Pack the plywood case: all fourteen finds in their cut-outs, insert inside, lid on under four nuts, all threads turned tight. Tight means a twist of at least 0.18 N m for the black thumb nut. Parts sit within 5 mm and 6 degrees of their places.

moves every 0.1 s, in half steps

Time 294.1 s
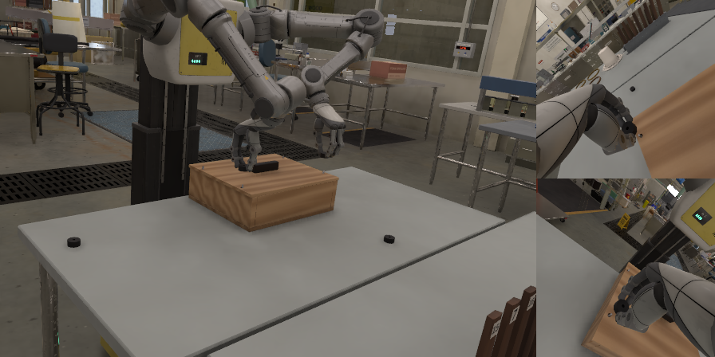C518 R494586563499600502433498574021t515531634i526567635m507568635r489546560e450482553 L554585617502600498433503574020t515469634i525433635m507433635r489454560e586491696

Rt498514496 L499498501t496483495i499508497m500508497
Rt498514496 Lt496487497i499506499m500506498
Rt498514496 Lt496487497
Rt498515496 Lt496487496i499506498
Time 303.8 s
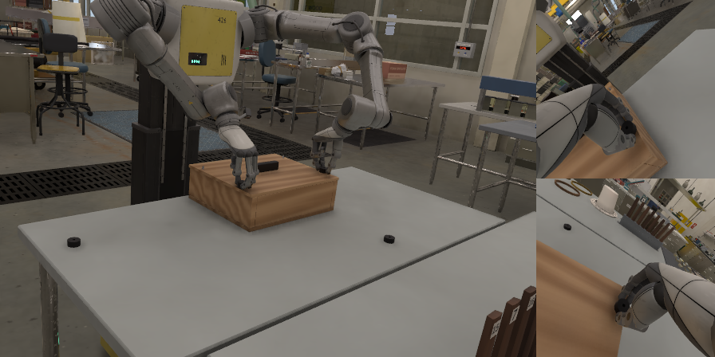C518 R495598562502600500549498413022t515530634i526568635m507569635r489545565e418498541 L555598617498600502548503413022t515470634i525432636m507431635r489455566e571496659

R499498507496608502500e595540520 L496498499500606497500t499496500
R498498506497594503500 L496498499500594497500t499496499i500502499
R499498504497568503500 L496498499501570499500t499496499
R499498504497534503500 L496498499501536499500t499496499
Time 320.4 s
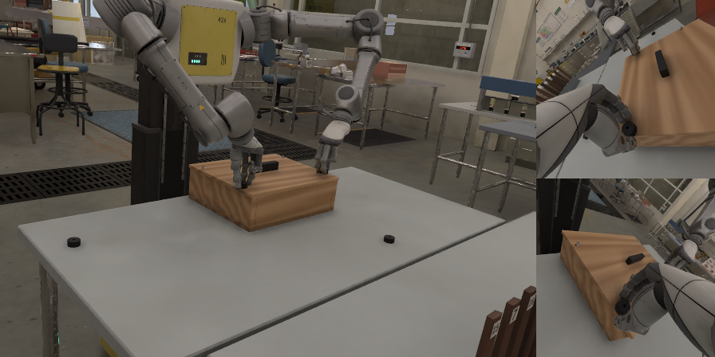C518 R494598562502600502528497596035t514525634i525576636m507576636r489543571e419496541 L555598617498600498529502596034t514475634i526424636m507424636r490457571e587491703

R501498501500386503500 L496498502499388499500
R503496503500388503500 L496498502499388499500e497522470
R503496503499386501500 L496498504500386497500
R503498503499386501500e609496546 L495500506501386499500e487544430
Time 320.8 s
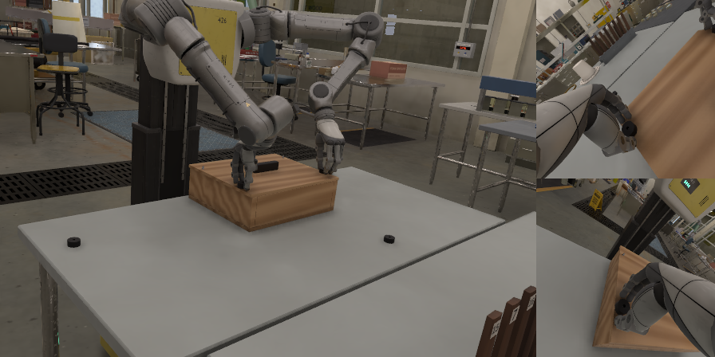C518 R495598562500600503450498586035t514525634i525576636m507576636r489543571e440498547 L555597617500600497449502586034t514475634i526424636m507424636r490457571e586493698

R502498504497386503500 L495498503503386497500e480538408
R500496503497388503500t500502500i500497500m500498500 L494498500501388496500t500499500i500502500m500502500
R499496501499398501500t501506500i500494500m500494500 L493498499501400496500t501495500i500506500m500506500e472536414
R497498503499414501500i500494500 L493498502503416497500
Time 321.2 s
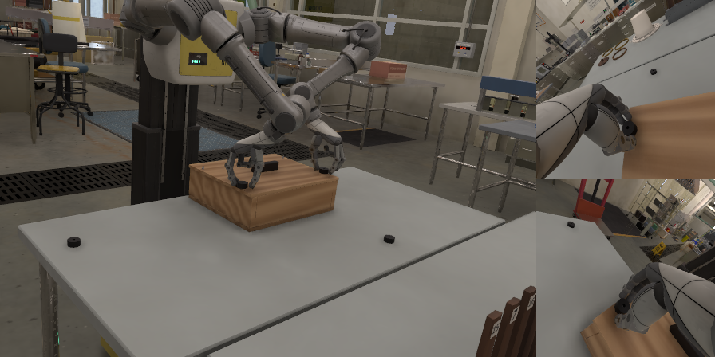C518 R495598563498600501404498528027t515528634i525572636m507573636r489543571e457494556 L555598617501600498404502528028t515472634i526428636m507428636r490457571e582501682

R499498504499446501500t501505500i500493500m500494500 L494496500503448497500t501496500i500506500m500506500
R500496503499478501500t501504500i500493500m500494500 L494498500503480497500t500501500i500506500m500506500
Rt500500499i500498499m500498499 L497498500501496499500i500506500m500501499
R499498501499502501500t500505498i500496498m500497498r500500499 L496498502500502500500t500497499i500502499m500503498
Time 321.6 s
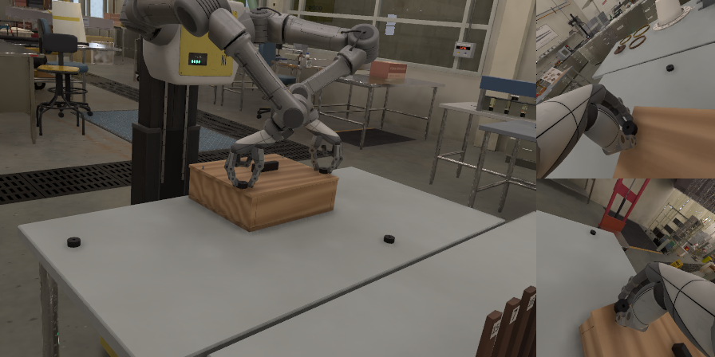C518 R495598563497600500401497511023t515530634i526569636m507570636r489543571e460491558 L555597617502600500401502512024t515472634i526432636m507431636r490457571e580504676

R500498500500528500500r500500497 L496498502500528500500t500495499i499502498r500500498e505492512
R499498501500560500500t500505499i499497499 L496498502500562500500t500495499r500500497
R497498500499588499500r500500497 L496498502499590499500i499503499m499503499r500500497e523470561
R497496500499606499500t500503500i499496499r500501497 L497498503499606499500r500500497
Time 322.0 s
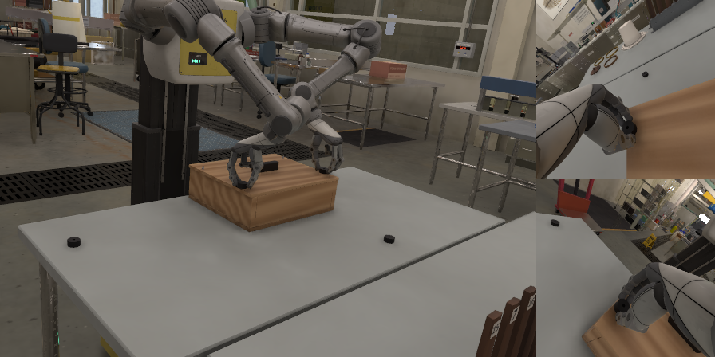C518 R495598563497600500417497556022t515531634i526569636m507570635r489544568e455495555 L555598617503600499417503556022t515470634i525431635m507431635r490457568e583500684

R497498500501612499500 L497496503499612501500t500496499e524458588
R497498500501614499500 L497496503499614501500t500497499m500503499r500499498
R496498499501614499500e407506460 L497496503499616501500e510468567
R496498499500614497500 L499498501499616501500
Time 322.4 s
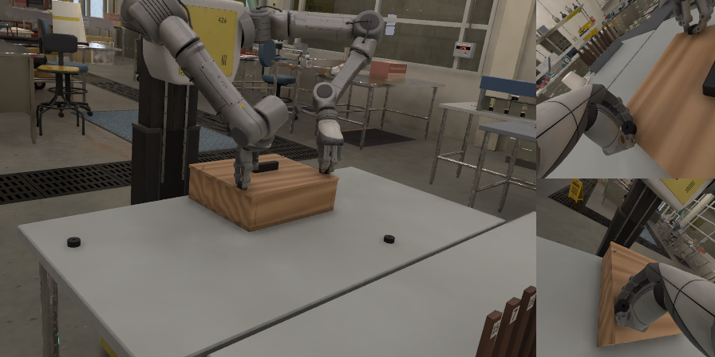C518 R495598562498600502485498599022t515531634i526569636m507570635r489544566e438498546 L555598617501600497485503599022t515470634i525432635m506432635r490456566e587492700

R494498500500614497500 L499496501499614501500t500496500i500502500
R494498500501614496500 L500496503500614503500t500495500
R494498500501614496500 L500498503500614503500t499495500
R496498502501614499500 L499498501501614501500t499496499
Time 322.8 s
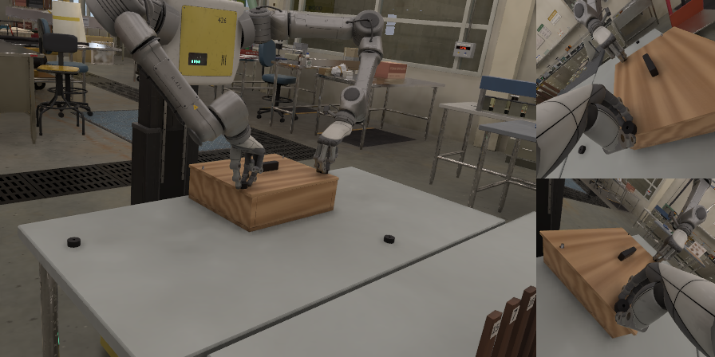C518 R495598562501600502562498578022t515531634i526569636m507570635r489544566e415496541 L555598617499600498562503578022t515470634i526431636m506431635r490456566e587492702

R496498502501614499500 L499498501501614501500t499496499
R495498503500614497500 L500498500501614501500t499496499
R496498504498614496500 L500498500501614501500t499496499
R499498504499612499500 L500498500501612501500t499496499
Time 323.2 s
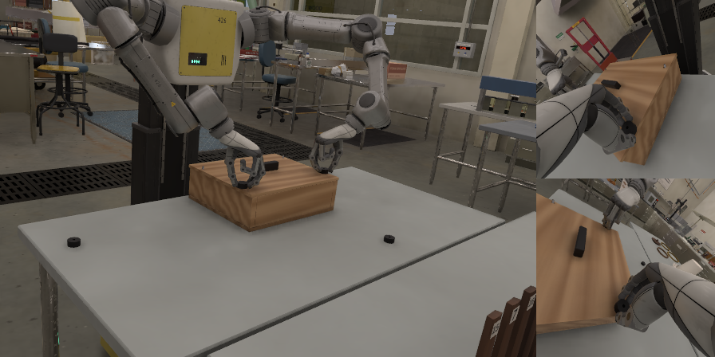C518 R495598563502600501600497507022t515531634i526568636m507569635r489544566e405491541 L555598617497600499600503506022t515470634i526432636m506431635r490456566e584496686

R499498504499612499500 L499498499500612500500t499496499
R498498506497614500500e530536497 L497498500501612499500t499496499
R496498504497614500500t501506499i499498500m500499500r500500499 L497498500501612499500t499496499
R496498504497612500500e571552504 L496498499503614497500t498496499
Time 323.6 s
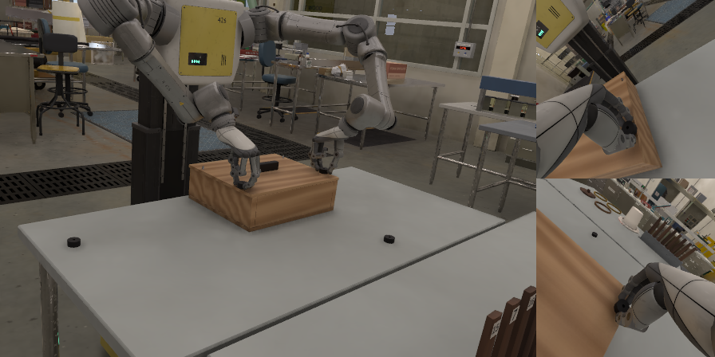C518 R495598562503600500573498431022t515531634i526569636m507569635r489544565e411496541 L555598617497600501573503432022t515470634i526432636m506432635r490456566e575498666

R498498506496612502500 L497498500503614497500t498496499
R499498504497612503500e600546520 L497498500501614499500t498496499
R498498506497600503500 L497498500501600499500t498495499
R499498504497584503500e572532521 L497498500500584497500t498495499
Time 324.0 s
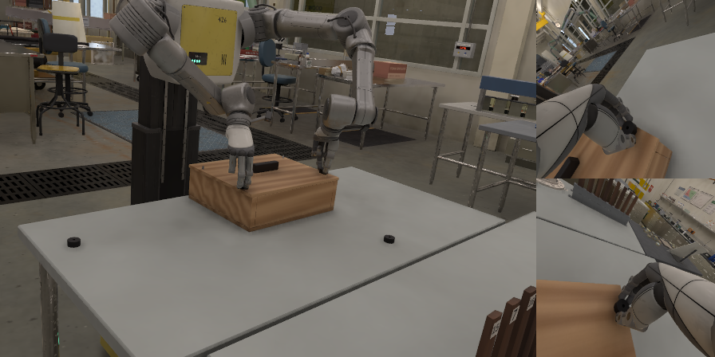C518 R495598563502600499513499401022t515531635i526569636m507569636r489544565e428505543 L555598617499600503513503401022t515470634i526432636m506432635r490456566e565493652

R499498504497552503500 L497498500500554497500t498496499
R499498504497520503500 Lt498496499
L497498500t498496499
Lt498496499
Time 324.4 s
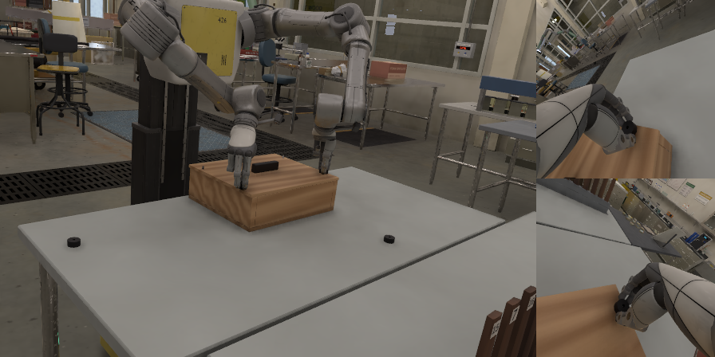C518 R495598563500600497489497401022t515531634i526569636m507570636r489544565e433507545 L555598617501600503489503401022t515470634i526431636m507431635r490456566e562491649

R497498503t501504499 Lt498497499i500502499m500502499
Rt500501500i500499500m500499500 Lt499499500i500501500m500501500
Rt500499500i500501500m500501500 Lt500501500i499500500m500499500
Li500499500
R497498503500498500500t500499500i500501500m500501500 Lt500501500
Rt500499500i500501500m500501500 L497498503500498500500t500502500i500499500m500499500
R499498501500496500500t500497500i499503500m500503500 L497498503500494500500t499503500i500497500m500497500
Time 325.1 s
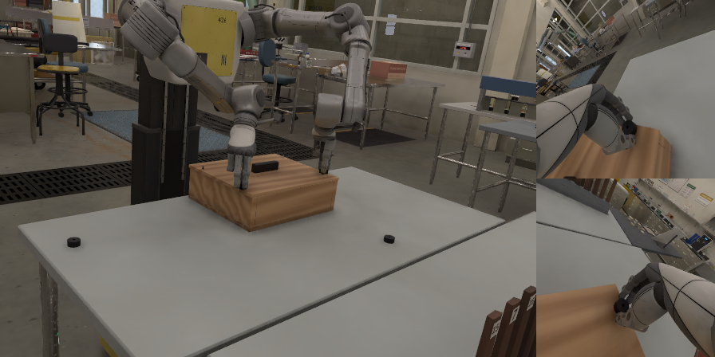C518 R494598563500600497490497401025t515530635i526571636m507571636r489544565e433507545 L555598617501600503490503401025t515471634i526430636m507430636r490456566e562491649

R499498501500470500500t499494500i499508500m500506500r500500502 L499498501500470500500t499505500i500493500m500494500r500500501e504512504
R499498501501440499500t499496500i499507499r500499504 L500500503499440501500t500503500i500495500r500501503
R497498500501412499500i500503499m500502499r500499505e438468482 L500500503499414501500t500501500r500501504
R499498501501396499500 L500500503500396500500r500501504
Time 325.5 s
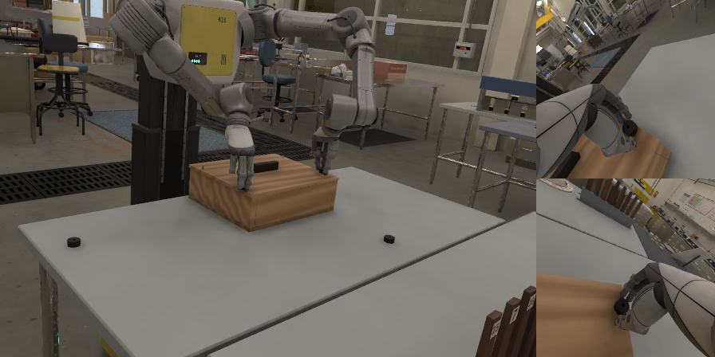C518 R494598563501600498528498404036t514525635i525578635m507576636r490544569e426503543 L555598617499600503528503404035t514475634i526424636m507424636r490456568e566494653

R499498501501388499500i501499500r500500502e410460484 L502498504500388500500
R496498502500386497500 L502498504499388501500r500500502
R496498502500386497500i500499500r500500501e420462493 L502498504499388501500
R497498500501386499500 L500498506499388501500e546502592
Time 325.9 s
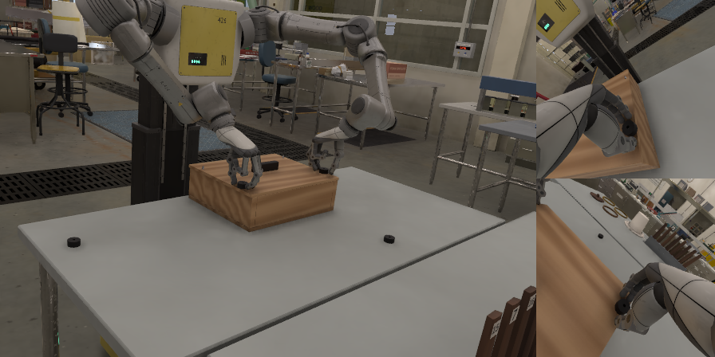C518 R495598563502600498589497454034t514525634i526577635m507576635r489543571e409495540 L555598617498600502589503454035t514475634i526424636m507424636r490457571e577498669

R497498497503386500500 L500498506499386501500
R497498497503386500500 L500498503497386500500
R499498499501386499500 L499498504497386500500
R499496499501386499500 L498498506497386500500
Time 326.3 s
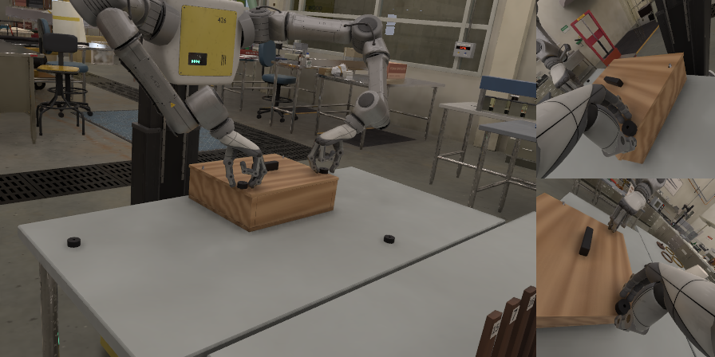C518 R494598563502600500594498534035t514525635i525576635m507576635r489543571e406491541 L555598617498600500594502533035t514475634i526424636m507424636r490457571e585496689

R499496499503388500500 L498498506497386500500
R501496499501388501500 L496498504497388500500
R501498499501386501500 L496496502497388500500
R501498499500386503500 L496496502497388500500
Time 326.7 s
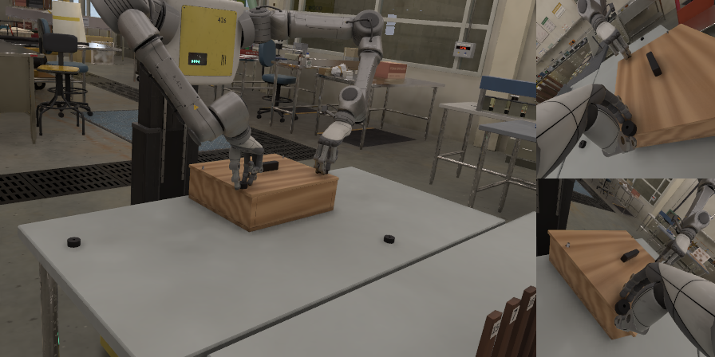C518 R494598563502600502549497587035t514525635i525576635m507576635r489543571e420495542 L555598617499600499549502587035t514475634i526424636m507424636r490457571e587491702

R501498501499388501500 L496496502497388500500
R501496501499388501500 L495498503499388499500e500526482
R501496501500386503500 L495498503500386497500
R503498503500386503500 L493500505500386497500
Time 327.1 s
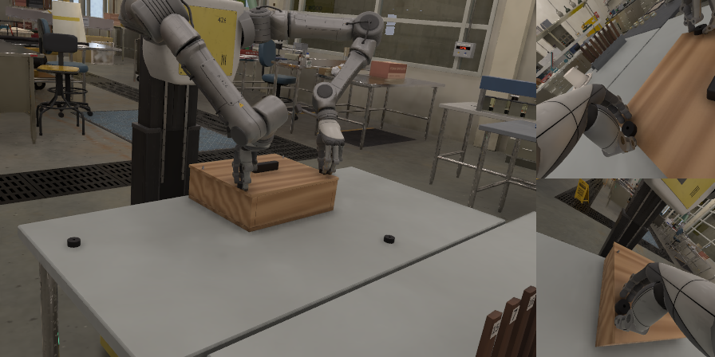C518 R494598562500600503460497592035t514525635i525576635m507576635r489543571e441497548 L555598617500600498460502592035t514475634i526424636m507424636r490457571e587494699

R503498503499386501500 L495500503500388497500e484550422
R500498503499388501500t500503500i500499500e576496541 L493498502501390499500t500499500i500503500m500502500e476542406
R499498501499400501500t501506500i500495500m500496500 L493496499503400497500t501495500i500507500m500505500
R499498501499414501500t501506500 L493496499503416497500m500505500
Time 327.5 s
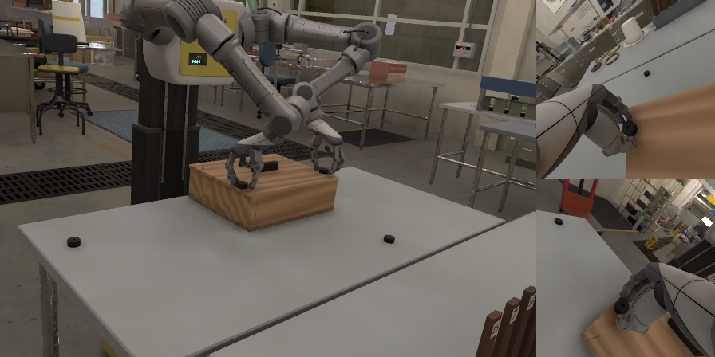C518 R495598563498600502407498537031t515528635i525575635m507575635r489543571e456495555 L555598617501600498407502537031t515473634i526427636m507426636r490457571e583503684

R499498501499446501500t501506500i500495500m500496500 L494498500503448497500t501496500i500507499m500506499
Rt501505500i500495500m500496500 Lt501496500i500507499m500506499
R499498504499494501500t500499500i500495500m500496501 L497498500500496497500i500502500m500505500
R497498503t500502499i500499499m500501500 Lt500501500m500499500
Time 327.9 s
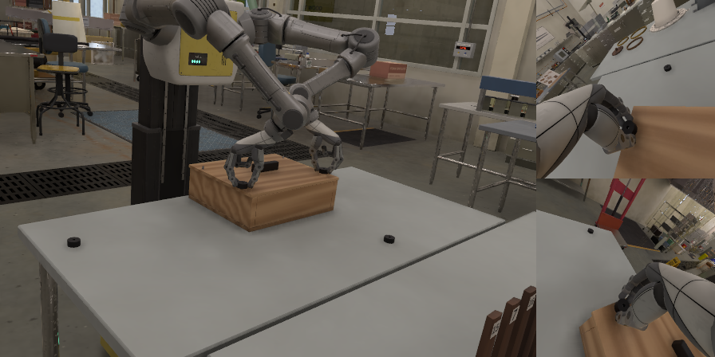C518 R495598563497600501401497514023t515531635i526570636m507571636r489543571e459493558 L555598617503600499401503515022t515470634i526432636m507432635r490457571e581507679

Rt501507498i500498499m500499499r500500499 L494498500500498500500t500495499i499503499m500501499r500500499
R499498501499502499500r500500497 L496498502500502500500t500496499m500501499r500500497e497492492
R499498501500520500500 L496498502500520500500
R497498500500542500500t500505499r500500497 L496498502500542500500t500497499r500500497
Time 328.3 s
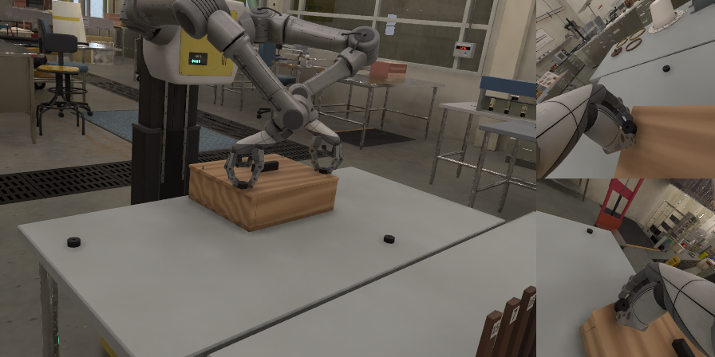C518 R495598563497600500402497519022t516532634i526570635m507571635r489543569e459493557 L555598617503600499402503520022t515469634i526431636m507431635r490457569e581505679

R497498500500556500500i499497499r500501497 L497498503500554500500t500497499i499504499r500499497
R497498500500556500500 L497498503500556500500t500497499m500502499e514482539
R497498500500536500500 L497498503500538500500
hold
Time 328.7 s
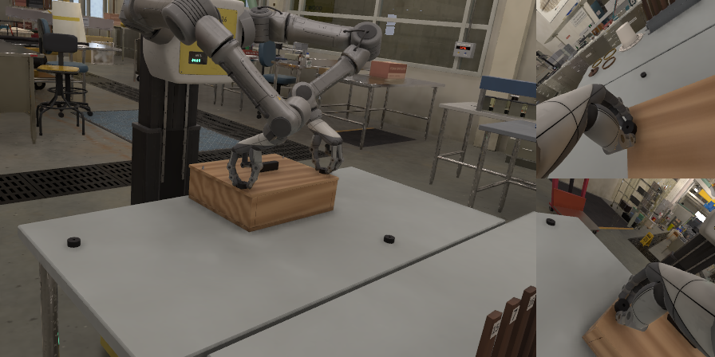C518 R495598562497600501414497552022t516532634i526570635m507571635r489544566e454497554 L555598617503600499415503552022t515469634i526431636m507431635r490456566e584502686

R496498502500502497500
hold
R497498503500500500500
R499498501
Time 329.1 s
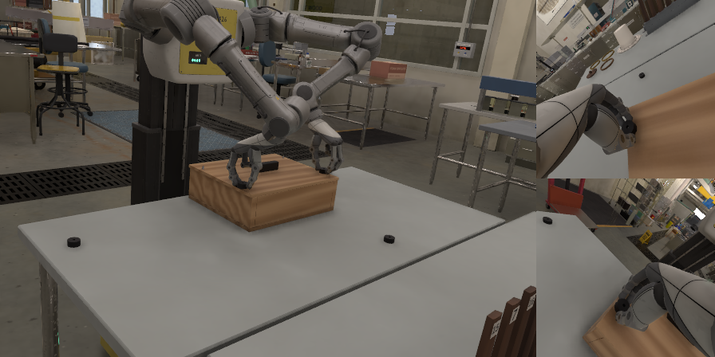C518 R495598563497600501415497553022t515532634i526570635m507571635r489544566e454497554 L555598617502600499415503553022t515469634i526431636m507431635r490456566e584502687

hold
R497498503500504500500 L496498502500504500500
R496498502500528500500 L497498500500528500500
R497498500500560500500 L497498500500560500500e514480545
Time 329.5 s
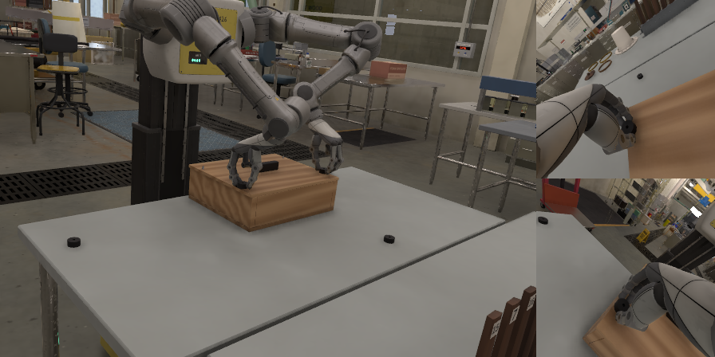C518 R495598562497600501419497559022t516532634i526570635m507571635r489544566e452497553 L555598617502600499420503560022t515469634i526431636m507431635r490456566e584501688

R496498502499588499500 L499496501499588501500e515466567
R494498500500604497500 L499496501499604501500
R496498502501610499500 L499496501499610501500e508468560
R496498502501612499500e404500466 L499496501499612501500
